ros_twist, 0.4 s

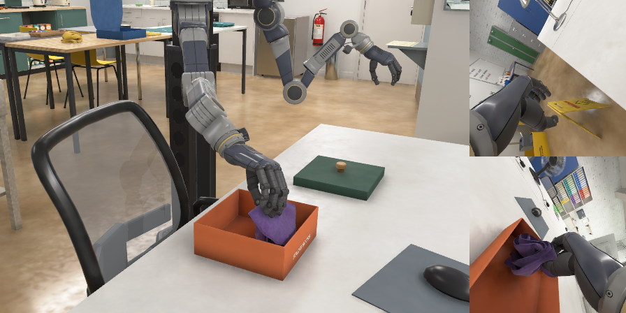R 664 -612 87, 34 -28 -90, 93 19 30, 10, tips 15 44 124, 21 72 125, 4 65 127, -13 63 121, -27 64 109. L 478 414 173, 12 31 -94, -99 -4 -14, 46, tips 15 -17 124, 21 -77 126, 4 -77 125, -13 -78 122, -28 -80 109. Base. Camera 1144 -1313 504, -59 74 -34, 78 63 2

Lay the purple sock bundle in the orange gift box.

right_twist: {linear: {x: -0.080, y: -0.016, z: -0.073}, angular: {x: -0.06, y: 0.29, z: 0.00}}
right_gripper: {position: 0.000}
right_thumb: {thumb_x: 0.000, thumb_y: 0.000, thumb_z: 0.000}
right_index: {index_x: 0.000, index_y: 0.000, index_z: 0.000}
right_middle: {middle_x: 0.000, middle_y: 0.000, middle_z: 0.000}
right_ring: {ring_x: 0.000, ring_y: 0.000, ring_z: 0.000}
right_little: {little_x: 0.000, little_y: 0.000, little_z: 0.000}
left_twist: {linear: {x: 0.000, y: 0.000, z: 0.000}, angular: {x: 0.00, y: 0.00, z: 0.00}}
left_gripper: {position: 0.046}
left_thumb: {thumb_x: 0.000, thumb_y: 0.000, thumb_z: 0.000}
left_index: {index_x: 0.000, index_y: 0.000, index_z: 0.000}
left_middle: {middle_x: 0.000, middle_y: 0.000, middle_z: 0.000}
left_ring: {ring_x: 0.000, ring_y: 0.000, ring_z: 0.000}
left_little: {little_x: 0.000, little_y: 0.000, little_z: 0.000}
cmd_vel: {linear: {x: 0.000, y: 0.000}, angular: {z: 0.000}}
